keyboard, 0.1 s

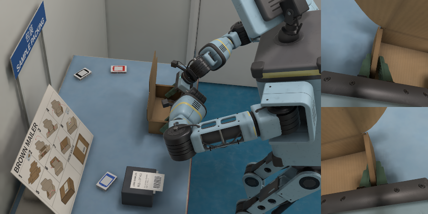R 77 1407 1568, -61 79 7, 11 0 99, 10. L 55 1399 1353, -54 84 8, 12 -2 99, 18. Base. Camera 1435, 2 69 72, 100 -3 0

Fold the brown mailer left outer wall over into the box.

R> x1 L> a1 r1 j2 x10
